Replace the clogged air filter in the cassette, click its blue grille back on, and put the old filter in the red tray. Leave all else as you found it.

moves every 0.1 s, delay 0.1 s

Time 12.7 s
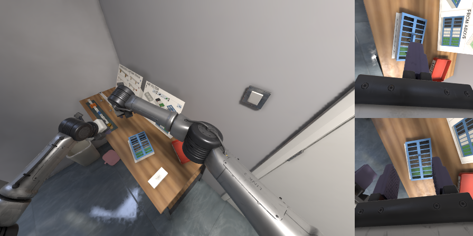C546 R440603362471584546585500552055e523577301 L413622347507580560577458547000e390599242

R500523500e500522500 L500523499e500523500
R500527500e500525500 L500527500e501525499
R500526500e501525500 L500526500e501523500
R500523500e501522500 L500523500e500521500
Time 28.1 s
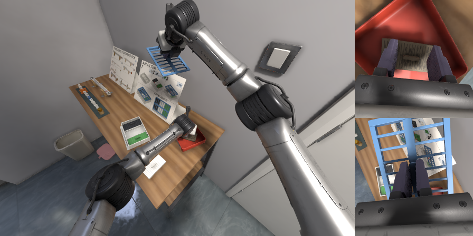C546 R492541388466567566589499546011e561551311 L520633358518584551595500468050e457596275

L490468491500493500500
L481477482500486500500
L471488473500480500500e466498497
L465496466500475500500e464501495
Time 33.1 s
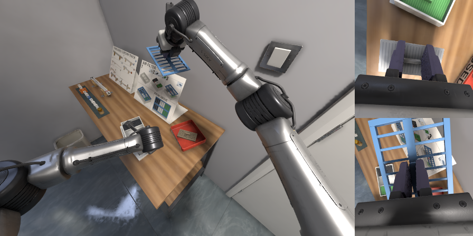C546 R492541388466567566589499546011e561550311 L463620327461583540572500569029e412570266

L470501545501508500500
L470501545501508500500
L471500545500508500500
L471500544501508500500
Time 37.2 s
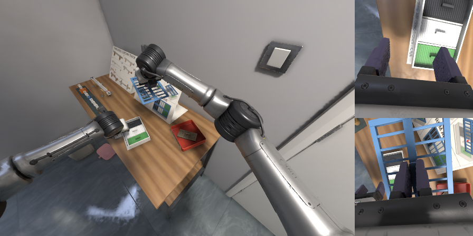C546 R465573375469576557587500549011e547565311 L428617338473585545585500552081e393571251

R469538486497499498500 L483491453497499499500
R469538486497499498500 L483491453497499499500
R469538485496499498500 L483491453498499499500
R469537485496499498500 L483492453498499498500
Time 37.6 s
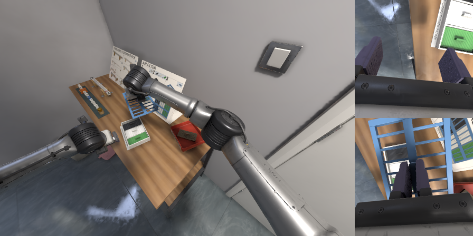C546 R454588370470580553587499550011e539570309 L422613320473586543585500553094e383569240

R469538485496499498500 L483492453497499498500e478493462
R472540487497500498500e470515485 L485492459
R478542490498500499500e477521486 L489494471
R487539494498500499500e485519489 L494498483498500499500
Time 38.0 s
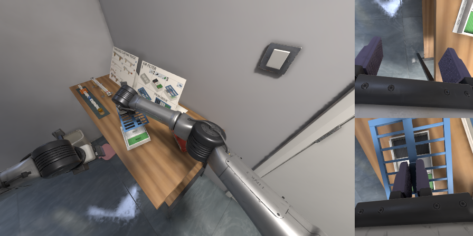C546 R441606364472583548586499551011e526576303 L416610302474588541584500554094e374567224

R495529498 L499499493
R499518501
hold
R500501499
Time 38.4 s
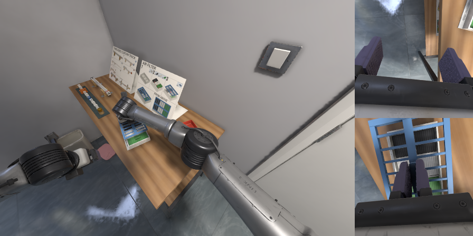C546 R439616363473584547586500551011e522582300 L415610299475588539584500554094e372567219

hold
hold
R500507501499500501500
R499515501
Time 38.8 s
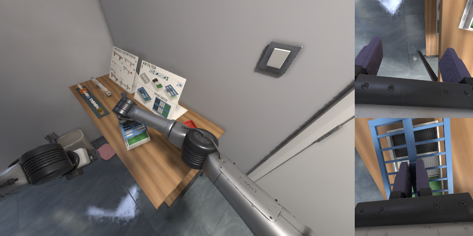C546 R439617363473584547586500551011e522583300 L415610299475589539584500554094e372567220

R498522500498499502500
R498525500497499502500
R499523500497500501500
R499516500
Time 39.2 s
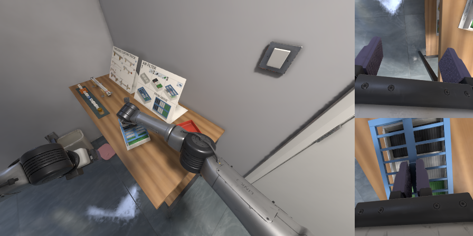C546 R438628363470585543586504551011e520587298 L415610299475589539584500554094e372567220

R500512501
R500511500
R500508500
R500504500
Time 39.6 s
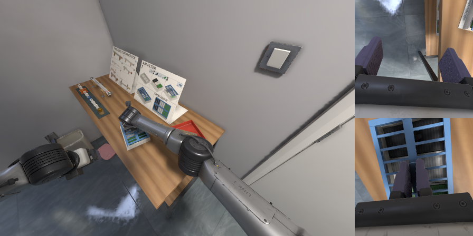C546 R438632363470585543586504551011e519589297 L415610299475589539584500554094e372567220

R500501502
R501500504
R501500504
R501500503
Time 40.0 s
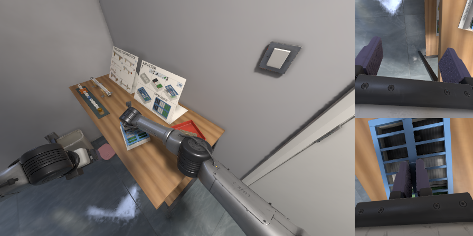C546 R438633364470585543586504551011e518589296 L415610299475589539584500554094e372567220

R501500502501500500500
R500501501502500499500
R500503500502500499500
R500503500503500499500
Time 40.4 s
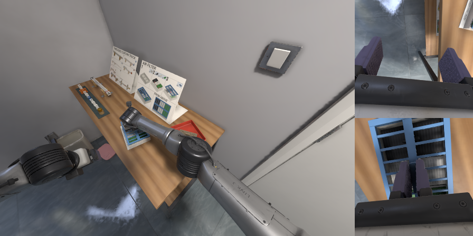C546 R438633365471585545586502551011e518589296 L415610299475589539584500554094e372567220

R500503500
R500503500501500499500
R500504500
R500506500
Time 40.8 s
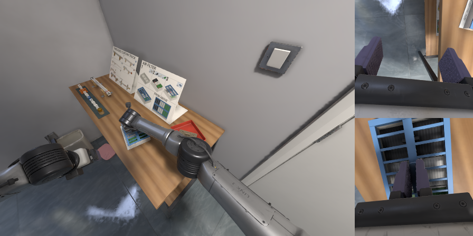C546 R438634365472584547586500551011e518590296 L415610299475589539584500554094e372567220

R500508499
R501510499
R501512499
R501513499
R501515499
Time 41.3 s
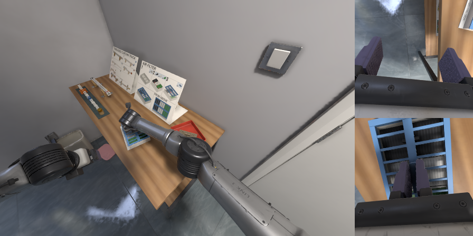C546 R438634364472584547586500551011e518590296 L415610299475589539584500554094e372567219

R501516500
hold
R501516499
R501513499 L500500498
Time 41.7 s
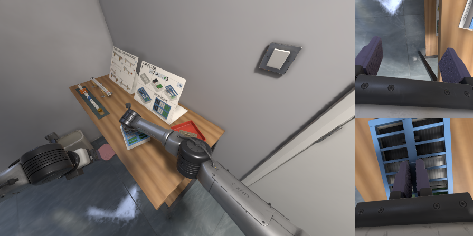C546 R438634364472584547586500551011e518590295 L415610299475588539584500554094e372567219

R501509499
R501505499
R501502499
R501500499
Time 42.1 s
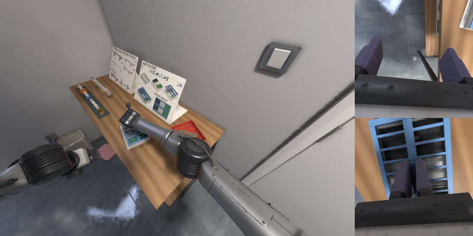C546 R438634365472584547586500551011e518590295 L415610299475589539584500554094e372567219

R501498499
R501497499
R500497500
hold
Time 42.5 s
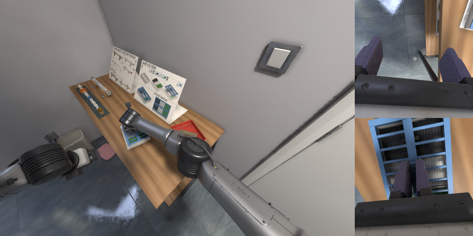C546 R438634364472584547586500551011e518589296 L415610299475589539584500554094e372567220

hold
hold
R500501500
R500503500500500500517
hold
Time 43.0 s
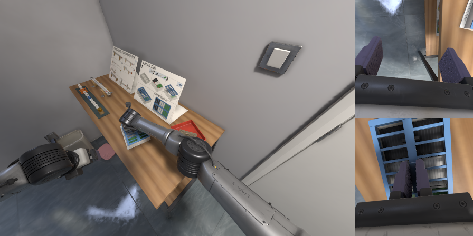C546 R438634364472584547586500551011e518589296 L415610299475589539584500554094e372567220

hold
hold
hold
hold
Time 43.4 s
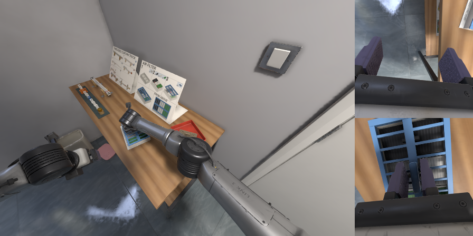C546 R438634364472584547586500551027e518590296 L415610299475589539584500554094e372567220

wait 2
R500499500
R500492500
R500483500500500500540
R501472499500500500540
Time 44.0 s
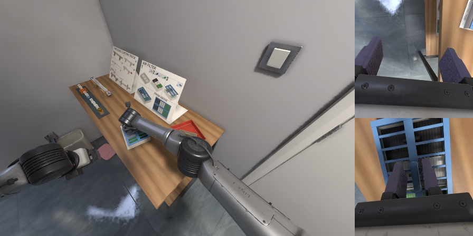C546 R438632364472584547586500551028e518589296 L415610299475589539584500554094e372567220

R503463495500500500540
R509461485500500500540
R515465475500500500540
R519468470500500500540
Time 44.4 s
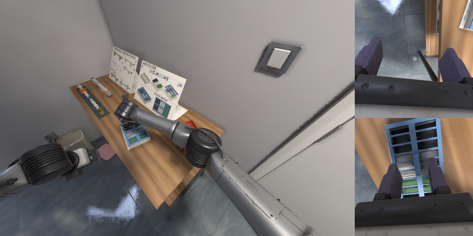C546 R442615358472584547586500551053e529584304 L415610299475589539584500554094e372567219

R518471469499500500540e530500512
R514478475499500500532e521499508
R509486483e512498505
R504493492
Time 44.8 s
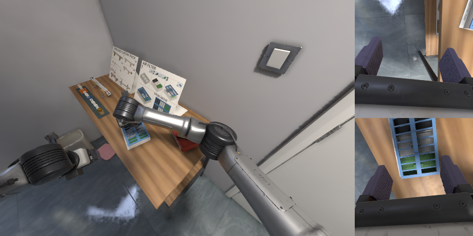C546 R448605349472584547586500551084e538583308 L415610299475589539584500554094e372567220

hold
hold
R500501500
hold
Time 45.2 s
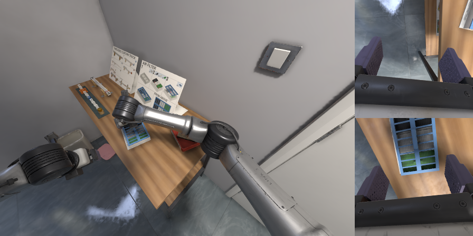C546 R448604347472584547586500551094e539583308 L415610299475589539584500554094e372567219

hold
hold
hold
hold
